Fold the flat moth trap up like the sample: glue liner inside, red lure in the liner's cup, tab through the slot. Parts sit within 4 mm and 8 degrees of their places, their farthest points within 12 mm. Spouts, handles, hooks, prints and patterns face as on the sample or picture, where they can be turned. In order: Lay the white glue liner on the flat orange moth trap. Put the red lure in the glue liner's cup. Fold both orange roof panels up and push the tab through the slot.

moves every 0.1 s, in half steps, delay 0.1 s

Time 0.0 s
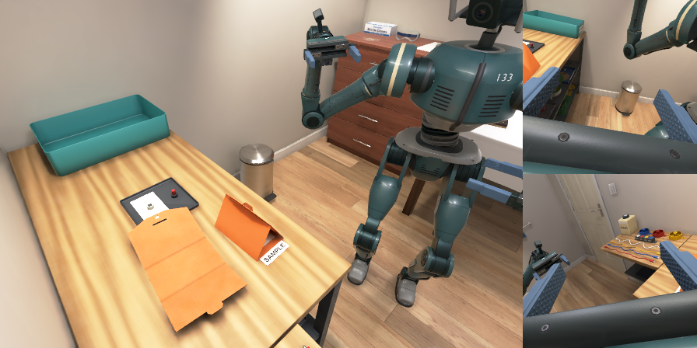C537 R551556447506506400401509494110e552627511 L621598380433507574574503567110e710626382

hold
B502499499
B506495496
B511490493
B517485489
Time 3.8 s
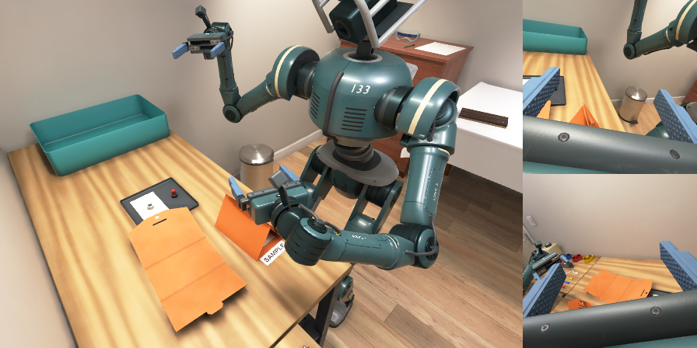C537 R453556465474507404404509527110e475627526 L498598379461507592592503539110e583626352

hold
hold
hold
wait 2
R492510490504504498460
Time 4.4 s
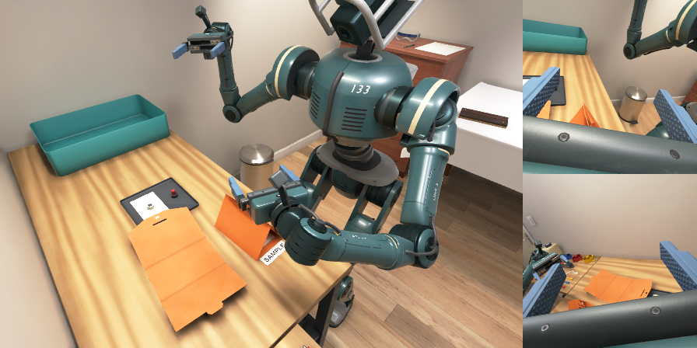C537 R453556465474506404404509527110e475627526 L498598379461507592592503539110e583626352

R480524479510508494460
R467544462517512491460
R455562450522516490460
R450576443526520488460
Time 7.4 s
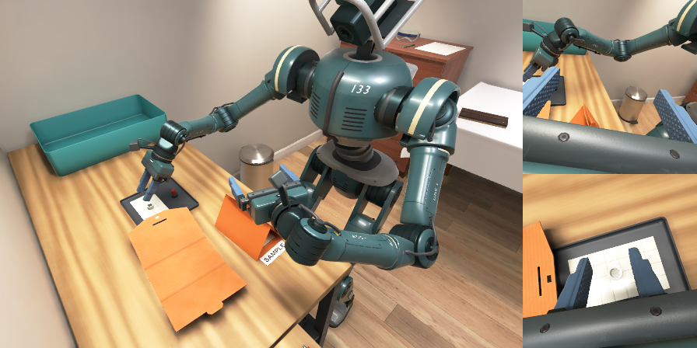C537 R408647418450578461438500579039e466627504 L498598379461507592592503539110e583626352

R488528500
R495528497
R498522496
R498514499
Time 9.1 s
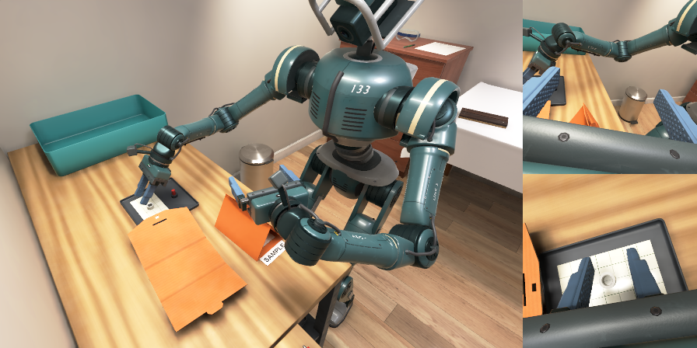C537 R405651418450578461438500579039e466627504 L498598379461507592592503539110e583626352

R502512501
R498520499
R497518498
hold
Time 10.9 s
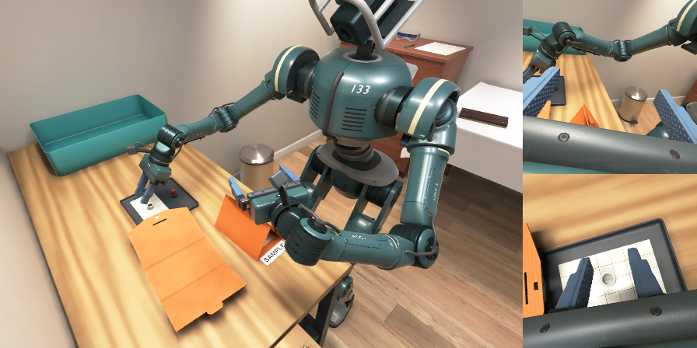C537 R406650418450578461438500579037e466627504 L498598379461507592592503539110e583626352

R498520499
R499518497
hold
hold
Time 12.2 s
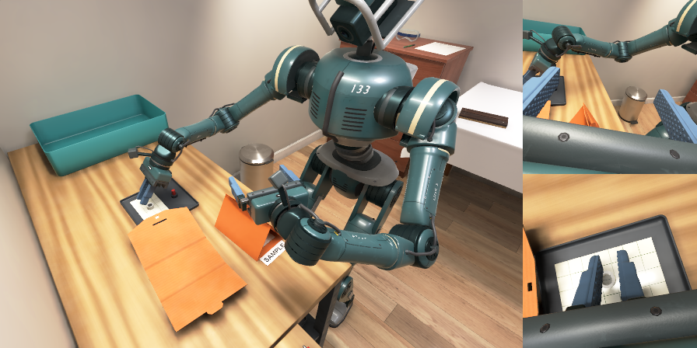C537 R406654418450578461438500579018e467628504 L498598379461507592592503539110e583626352

R512500503
R517500503
R516504500
R512510500500500500493
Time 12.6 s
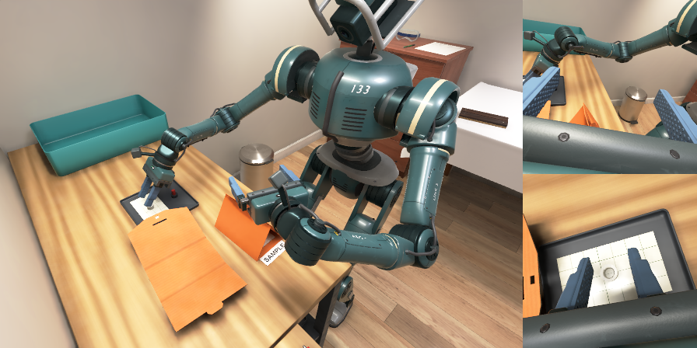C537 R408654418450578461438500578042e467629506 L498598379461507592592503539110e583626352

R505518499
R499522497
R498520496
R498514496
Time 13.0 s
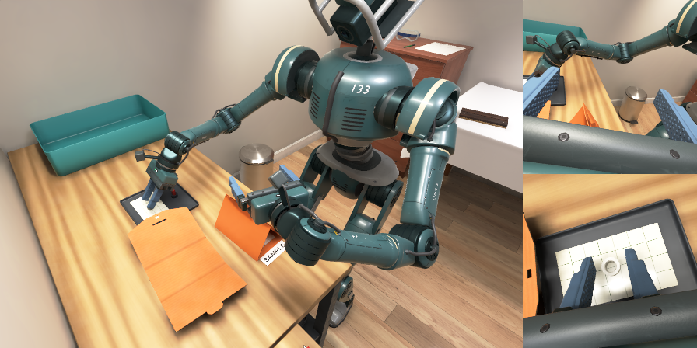C537 R410657418450578461438500579035e468630506 L498598379461507592592503539110e583626352

hold
R500502500
R500500500500500500483
hold
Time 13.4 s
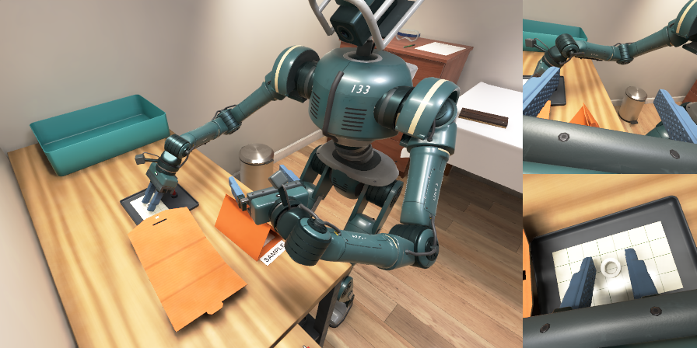C537 R409659418450578461438500578035e469630505 L498598379461507592592503539110e583626352

hold
hold
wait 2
R500494500500500500496
R499488502
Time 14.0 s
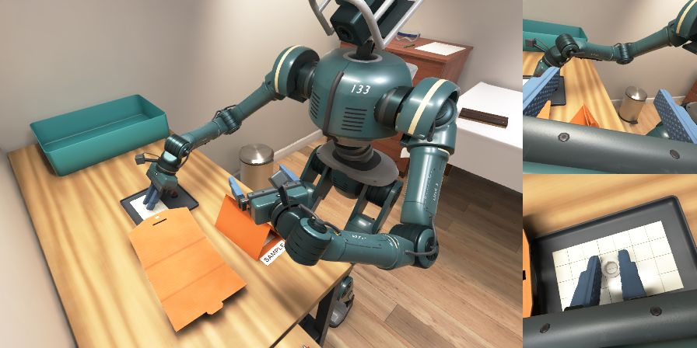C537 R409659418451578461438500579021e469630505 L498598379461507592592503539110e583626352

R498476503
R497464505
R498452503500496500500
R501448498500494500500e490488494
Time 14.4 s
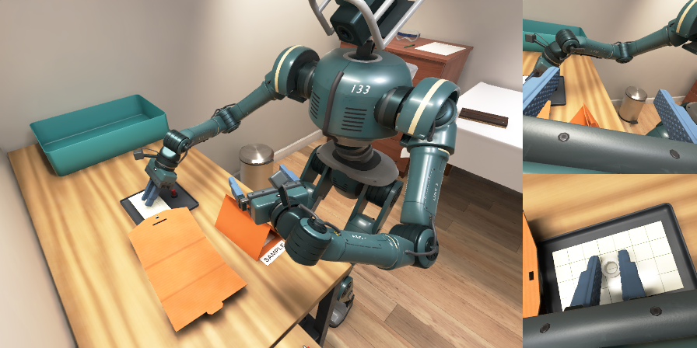C537 R409654418450578461438500579021e468629506 L498598379461507592592503539110e583626352

R506454485500488500500
R517468471501478498500
R526480460500470500500
R533490452500466500500
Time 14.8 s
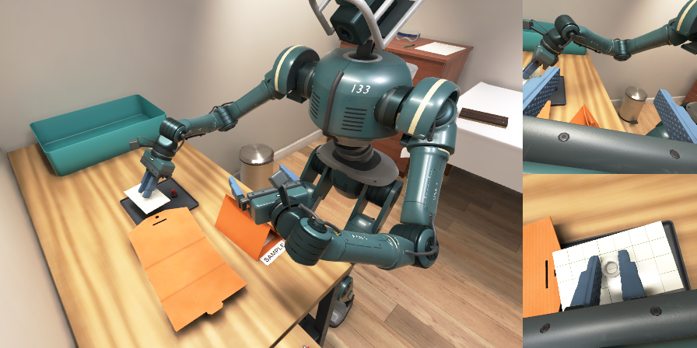C537 R410645416453578458433500574021e465626504 L498598379461507592592503539110e583626352

R538494448500464500500
R538496448498462499500
R538496448498462499500
R537498450500462500500
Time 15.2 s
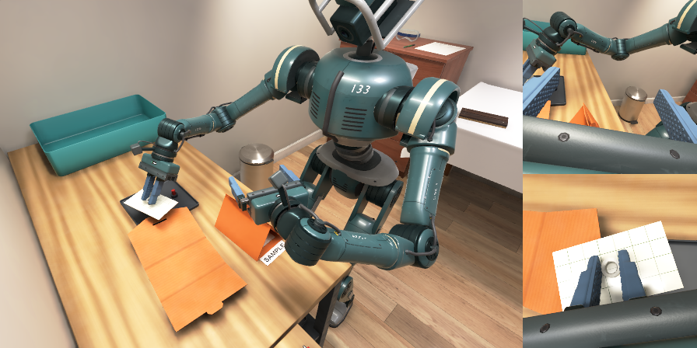C537 R418643405468578446414500551021e464625500 L498598379461507592592503539110e583626352

R537498450500462500500
R539500451500464500500
R539502451500464500500
R539502451498462499500
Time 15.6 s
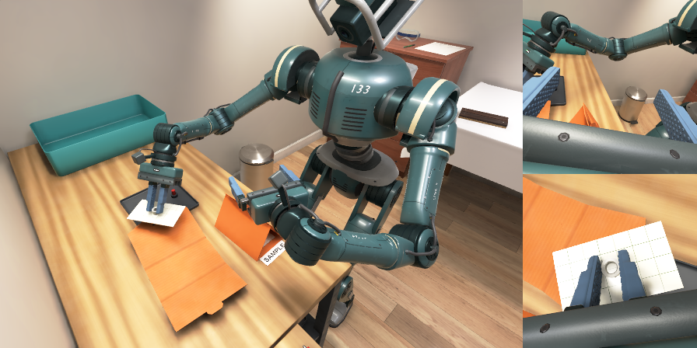C537 R426643394484578439403500525021e463624493 L498598379461507592592503539110e583626352

R540502452498462499500
R539502454500462500500
R538504453500464500500
R538506453500464500500
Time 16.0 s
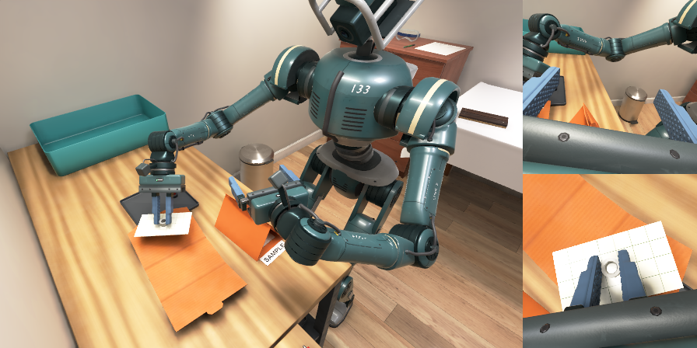C537 R435643383502578437400500497021e462622484 L498598379461507592592503539110e583626352

R538508455500462500500
R540506456500462500500
R540508456500464500500
R537510457500464500500
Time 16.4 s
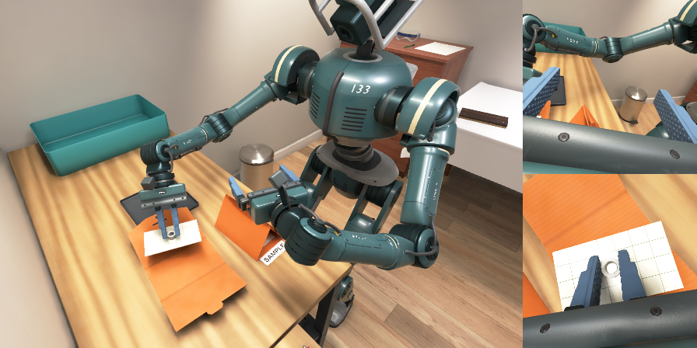C537 R443645373519578440405500470021e463619472 L498598379461507592592503539110e583626352

R532514461500468500500
R528516468500474500500
R518516481500482500500
R509512489500490500500
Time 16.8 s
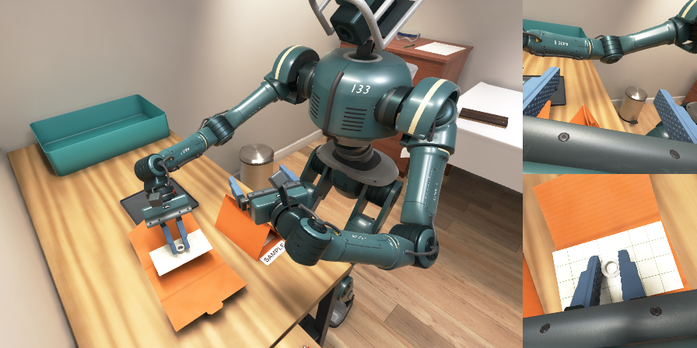C537 R450648365533578446414500448021e466615461 L498598379461507592592503539110e583626352

R502508497
hold
hold
R500500500
R500502500500500500507
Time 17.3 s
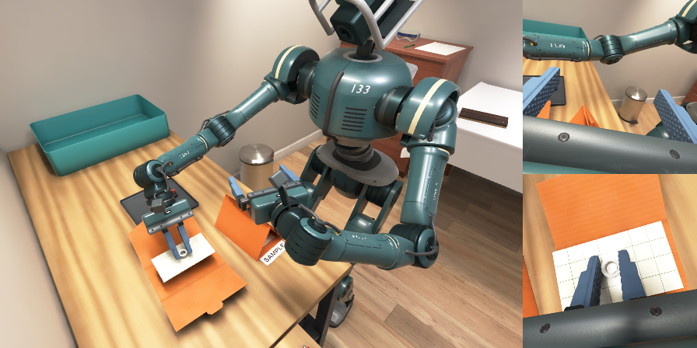C537 R451649363535578448417500444021e467615458 L498598379461507592592503539110e583626352

R501510498
R502522497
R503534495500502500500
R503542495
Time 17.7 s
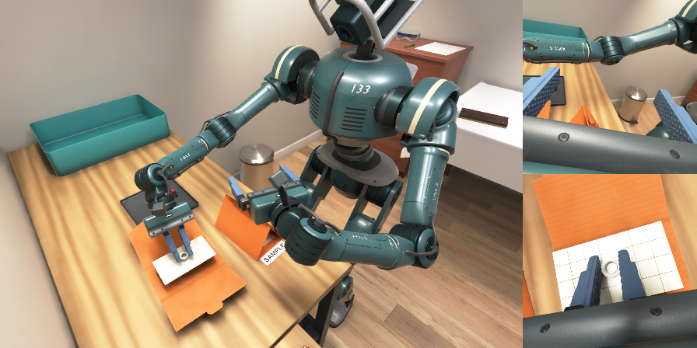C537 R452652363535578448417500444021e467615458 L498598379461507592592503539110e583626352

R502540497
R501530498
R500520500
R500512500
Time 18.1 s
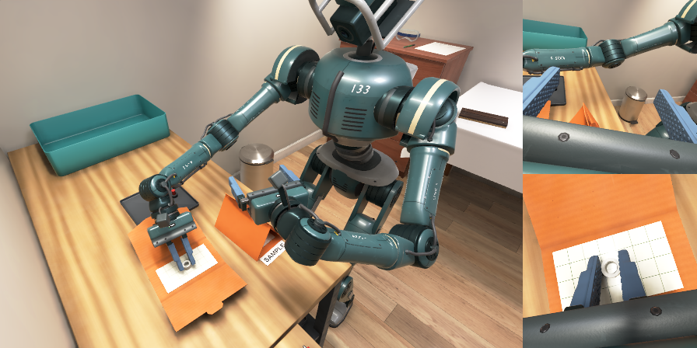C537 R452660362535578447417500445021e469617457 L498598379461507592592503539110e583626352

hold
hold
R499504502e504508500
R498496503
R490490508500502500500
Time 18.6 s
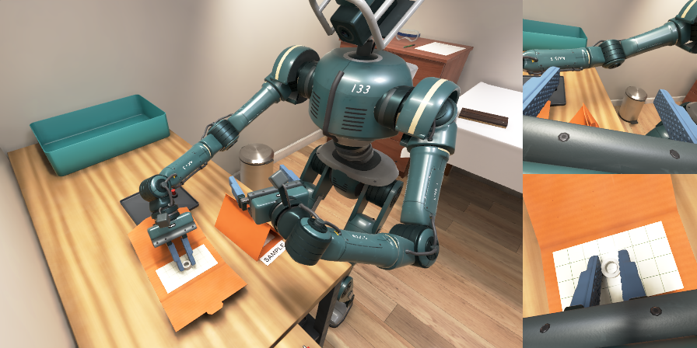C537 R452660362535578447417500445021e470618457 L498598379461507592592503539110e583626352

R485486514
R480496518
R479508520
R485514514
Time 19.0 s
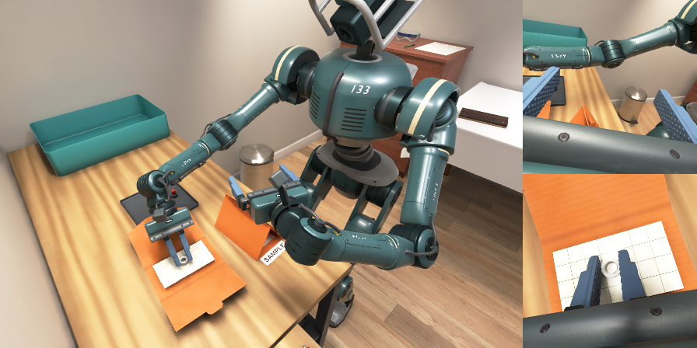C537 R449658365534578447416500446021e469618459 L498598379461507592592503539110e583626352

R494516506
R499516502
R499520502
hold
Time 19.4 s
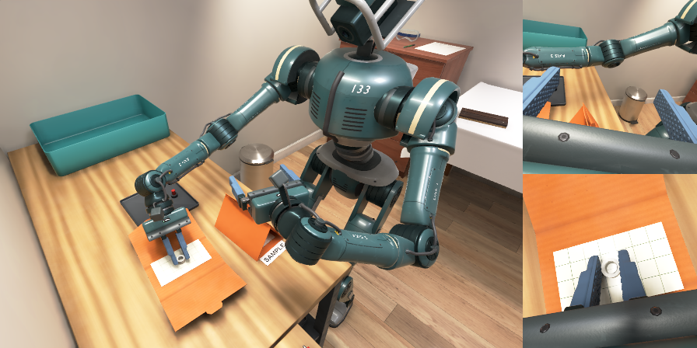C537 R447660367535577446416500445021e468618460 L498598379461507592592503539110e583626352

hold
hold
R500510500
R502504497
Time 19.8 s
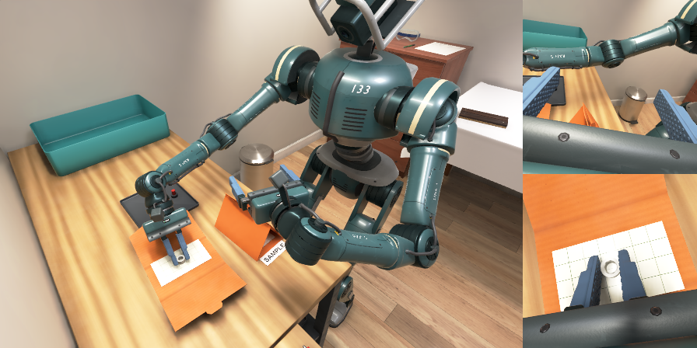C537 R447660367535577446416499445021e468619460 L498598379461507592592503539110e583627352

R509502489
R517502482
R517506482502498501500
R512510488
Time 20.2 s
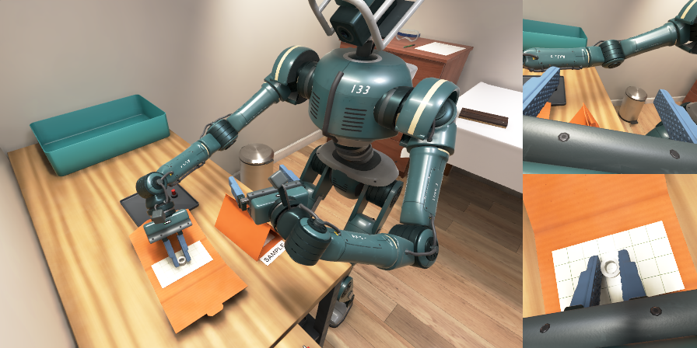C537 R449660365534577447416500446021e469618458 L498598379461507592592503539110e583627352

R506512494
R503516499
hold
hold
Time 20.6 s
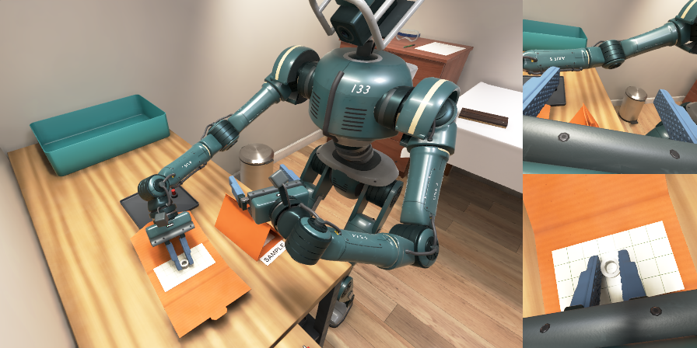C537 R450660363534577447417499445021e470618457 L498598379461507592592503539110e583626352

R502506501
R502496501
R503486499
R505478496
R509484489
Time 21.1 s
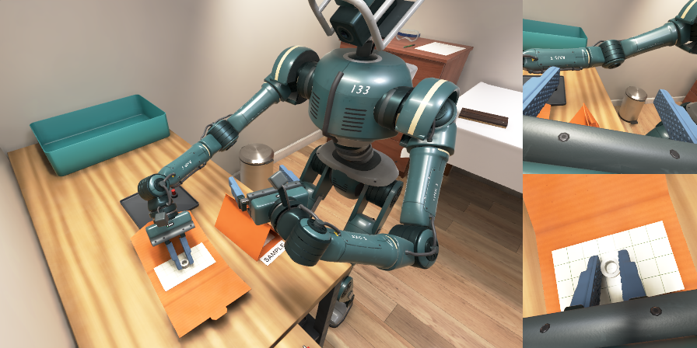C537 R451659363534578447416500445021e469618457 L498598379461507592592503539110e583627352

R512496484
R511506486
R507512492
R505510496
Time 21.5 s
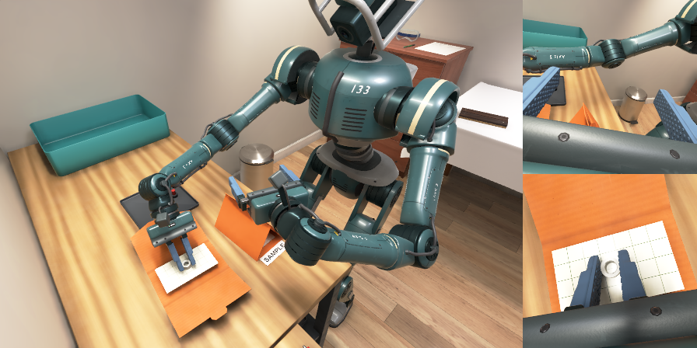C537 R453658360534578448417500445021e470617455 L498598379461507592592503539110e583626352

hold
hold
hold
R498502499
R498506499500498500500
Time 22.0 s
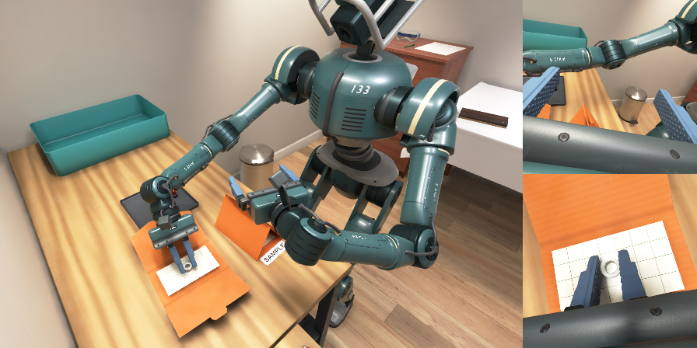C537 R453659360534578448417500445021e470617455 L498598379461507592592503539110e583626352

R500506500
R500506500
hold
hold
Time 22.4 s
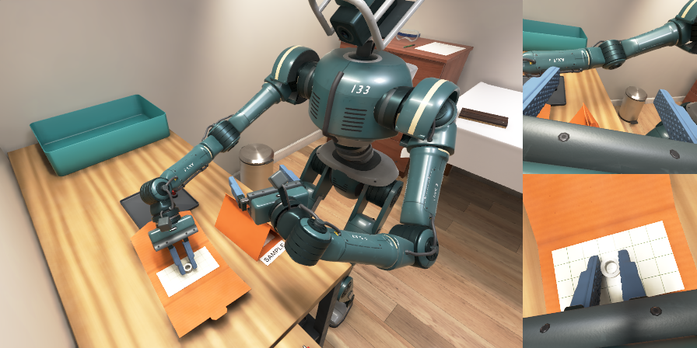C537 R453660360535578448417500444021e471617454 L498598379461507592592503539110e583626352

hold
R500500500500500500510
hold
hold
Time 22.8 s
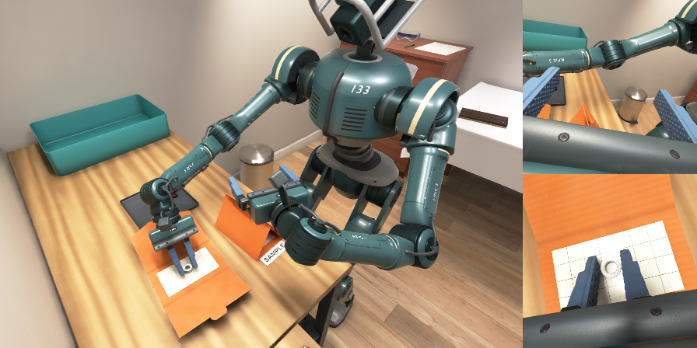C537 R453660360535578448417499444029e471617454 L498598379461507592592503539110e583626352

hold
R500494500500500500505
R500484500
R497470505500502500500
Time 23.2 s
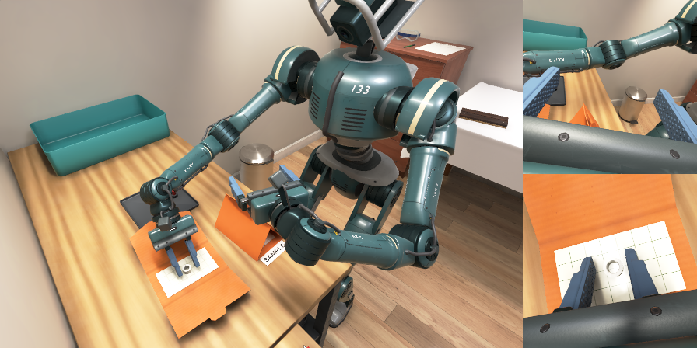C537 R453659360535578448417500444036e471617454 L498598379461507592592503539110e583626352

R494456515500506500500
R485454533500512500500 L500500500500500500460
R474462555500520500500e479522567 L500500500500500500460
R468472574498526499500 L500500500500500500460
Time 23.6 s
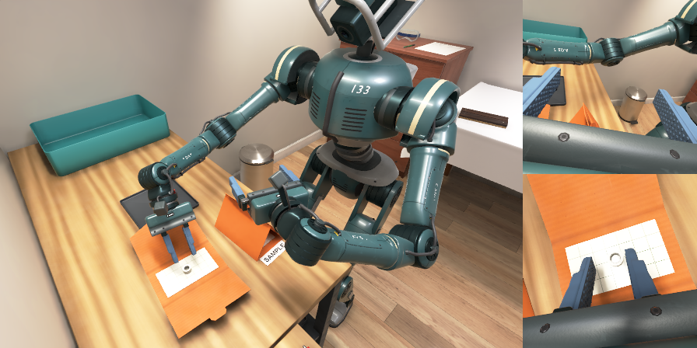C537 R452652363532578446414499448036e467617460 L498598379461507592592503539109e583626352

R465482586498530499500 L500500500500500500460
R464486592499532497500 L500500500500500500460
R465488593499532497500 L500500500500500500460
R467490594498534499500 L500500500500500500460
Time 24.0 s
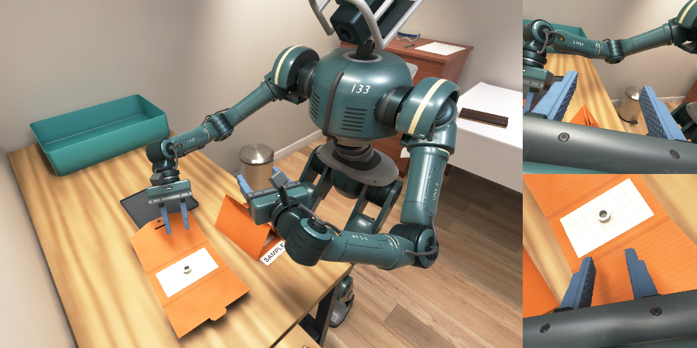C537 R443646384518577439404500471036e463623481 L498598379461507592592503539068e583626352

R466492596498534499500e507510602 L499500502500500500460
R466494596498532499500 L499500502500500500460
R468496597500532500500 L500500500500500500460
R469498598500534500500 L500500500500500500464
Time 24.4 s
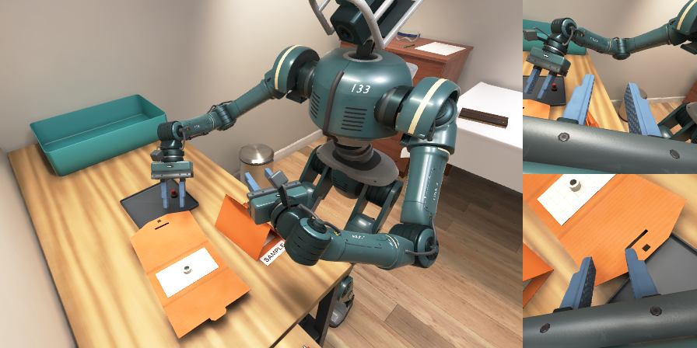C537 R436645405503576435400500496036e464625503 L498598379461507592592503539032e583626352

R471500599498534499500
R473504596498532499500
R475508590500530500500
R480514569500526500500e523478563
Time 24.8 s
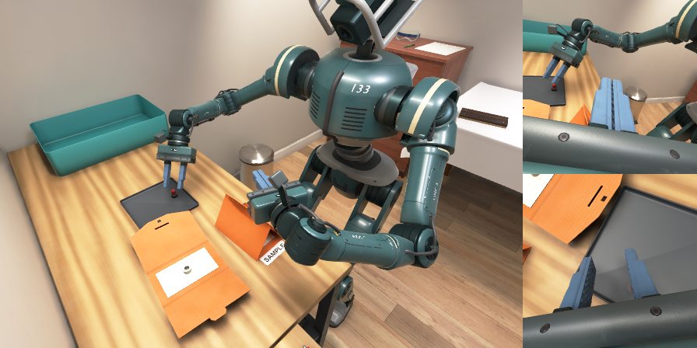C537 R431645426487575436402500520036e468620525 L498598379461507592592503539000e583626352

R484522542500518500500
R490526517500510500500
R493524500
R499516495
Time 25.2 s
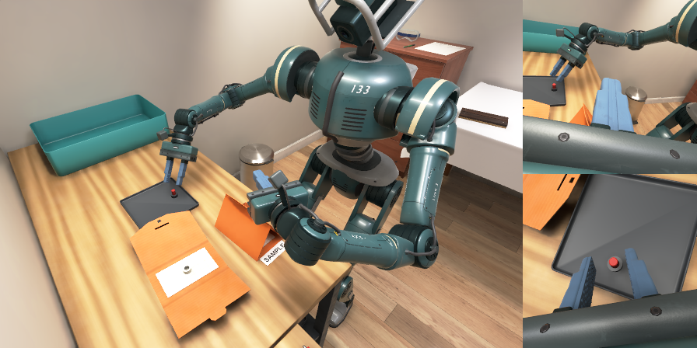C537 R427649434479575438405500532036e472617535 L498598379461507592592503539000e583626352

R499506497
hold
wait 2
R498506496500500500489
R497512493
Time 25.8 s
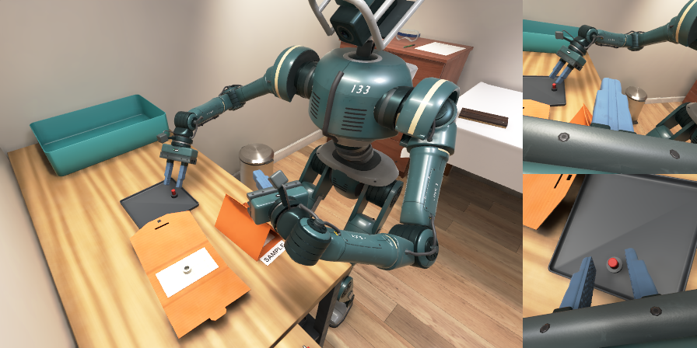C537 R427651433479575438405500532036e473618534 L498598379461507592592503539000e583626352

R495520492
R498524492501498498500
R499520495
R499512497
